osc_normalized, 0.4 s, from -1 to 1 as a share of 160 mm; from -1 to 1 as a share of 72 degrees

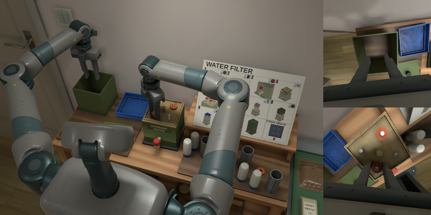R 584 98 173, 1 -1 -100, -66 -75 0, 37. L 697 467 198, 0 0 -100, 6 -100 0, 46. Base. Camera -257 -295 1175, 64 27 -72, 35 -94 -4

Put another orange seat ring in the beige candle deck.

[-0.008, -0.123, 0.247, -0.001, 0.002, 0.027, 0.42, 0.000, 0.000, 0.000, 0.000, 0.000, 0.000, 0.28, 0.000, 0.000, 0.000]
